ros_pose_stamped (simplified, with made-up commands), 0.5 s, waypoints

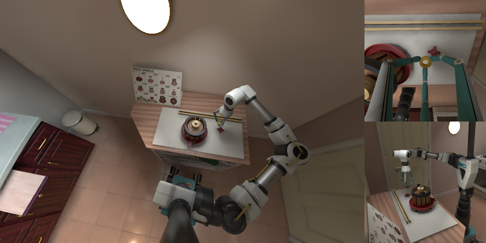R 555 -141 143, 1 0 -100, -40 -91 0, 29, tips 0 -20 198, 18 10 199, -19 10 199. Base. Camera 104 9 946, 43 13 -90, 28 -96 -1
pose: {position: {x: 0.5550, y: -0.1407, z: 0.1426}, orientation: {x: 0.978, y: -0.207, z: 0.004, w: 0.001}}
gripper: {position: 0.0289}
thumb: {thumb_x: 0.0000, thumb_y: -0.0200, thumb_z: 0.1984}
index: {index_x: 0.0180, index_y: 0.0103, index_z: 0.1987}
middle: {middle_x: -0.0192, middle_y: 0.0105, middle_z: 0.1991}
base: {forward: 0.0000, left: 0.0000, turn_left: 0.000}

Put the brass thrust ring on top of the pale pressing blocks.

pose: {position: {x: 0.4823, y: 0.0069, z: 0.2519}, orientation: {x: 0.978, y: -0.206, z: 0.003, w: 0.001}}
gripper: {position: 0.0142}
thumb: {thumb_x: 0.0000, thumb_y: -0.0120, thumb_z: 0.1958}
index: {index_x: 0.0053, index_y: 0.0044, index_z: 0.1947}
middle: {middle_x: -0.0059, middle_y: 0.0021, middle_z: 0.1942}
base: {forward: 0.0000, left: -0.0002, turn_left: 0.000}
